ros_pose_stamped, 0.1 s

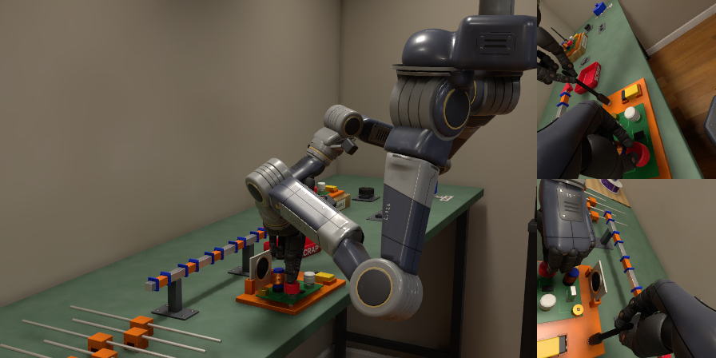R 439 -40 139, 0 0 -100, 69 72 0, 0, tips 9 41 124, 23 51 125, 6 45 69, -9 42 61, -21 40 55. L 368 114 67, 1 0 -100, -19 98 0, 0, tips 15 -37 125, 16 -59 126, 7 -44 74, -10 -41 66, -22 -39 60. Base. Camera -263 1385 533, 47 -86 -19, -88 -48 1
right_pose: {position: {x: 0.4387, y: -0.0402, z: 0.1388}, orientation: {x: 0.374, y: 0.927, z: -0.001, w: 0.002}}
right_gripper: {position: 0.0000}
right_thumb: {thumb_x: 0.0088, thumb_y: 0.0405, thumb_z: 0.1239}
right_index: {index_x: 0.0227, index_y: 0.0514, index_z: 0.1253}
right_middle: {middle_x: 0.0064, middle_y: 0.0447, middle_z: 0.0686}
right_ring: {ring_x: -0.0095, ring_y: 0.0417, ring_z: 0.0609}
right_little: {little_x: -0.0211, little_y: 0.0404, little_z: 0.0552}
left_pose: {position: {x: 0.3678, y: 0.1137, z: 0.0675}, orientation: {x: -0.097, y: 0.995, z: 0.001, w: 0.004}}
left_gripper: {position: 0.0000}
left_thumb: {thumb_x: 0.0149, thumb_y: -0.0367, thumb_z: 0.1247}
left_index: {index_x: 0.0156, index_y: -0.0587, index_z: 0.1265}
left_middle: {middle_x: 0.0066, middle_y: -0.0436, middle_z: 0.0740}
left_ring: {ring_x: -0.0098, ring_y: -0.0405, ring_z: 0.0663}
left_little: {little_x: -0.0217, little_y: -0.0392, little_z: 0.0600}
base: {forward: 0.0000, left: 0.0000, turn_left: 0.000}

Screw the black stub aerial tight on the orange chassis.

right_pose: {position: {x: 0.4399, y: -0.0400, z: 0.1381}, orientation: {x: 0.374, y: 0.927, z: -0.001, w: 0.002}}
right_thumb: {thumb_x: 0.0218, thumb_y: 0.0505, thumb_z: 0.1209}
right_index: {index_x: 0.0204, index_y: 0.0405, index_z: 0.1207}
right_middle: {middle_x: 0.0064, middle_y: 0.0447, middle_z: 0.0687}
right_ring: {ring_x: -0.0095, ring_y: 0.0417, ring_z: 0.0616}
right_little: {little_x: -0.0207, little_y: 0.0404, little_z: 0.0551}
left_pose: {position: {x: 0.3682, y: 0.1146, z: 0.0540}, orientation: {x: -0.097, y: 0.995, z: -0.002, w: 0.000}}
left_gripper: {position: 0.0064}
left_thumb: {thumb_x: 0.0179, thumb_y: -0.0287, thumb_z: 0.1260}
left_index: {index_x: 0.0152, index_y: -0.0573, index_z: 0.1260}
left_middle: {middle_x: 0.0066, middle_y: -0.0435, middle_z: 0.0738}
left_ring: {ring_x: -0.0098, ring_y: -0.0405, ring_z: 0.0664}
left_little: {little_x: -0.0215, little_y: -0.0392, little_z: 0.0601}
base: {forward: 0.0001, left: -0.0001, turn_left: 0.000}
